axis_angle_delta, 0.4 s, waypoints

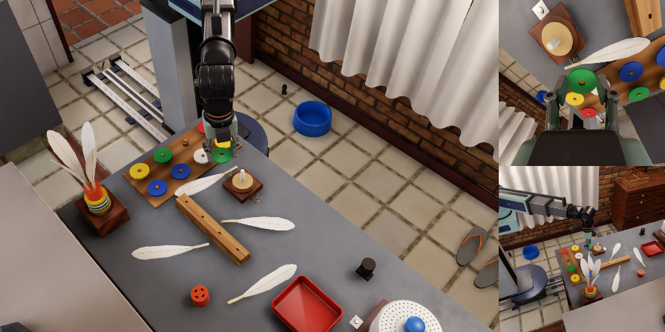R 535 -439 84, -1 0 -100, -50 -87 0, 47. Base. Camera 1089 -887 915, -45 44 -78, 70 72 1

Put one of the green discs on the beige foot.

position: 6.9 0.5 0.6; rotation: 0.33 -0.94 0.09 0.3; gripper: 4.4
base: 0.0 0.0 0.0
